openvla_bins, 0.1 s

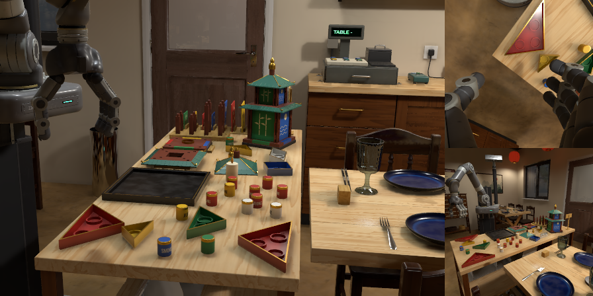R -305 -45 1150, -2 97 25, 87 -11 48, 102, tips 0 -69 176, 30 56 178, 0 56 178, -30 56 178. Base. Camera 515, 2 -97 -25

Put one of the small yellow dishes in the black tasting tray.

140 135 132 128 141 131 138 128 130 128 128 125 128 128 125 128 128 125 128 128 128 128
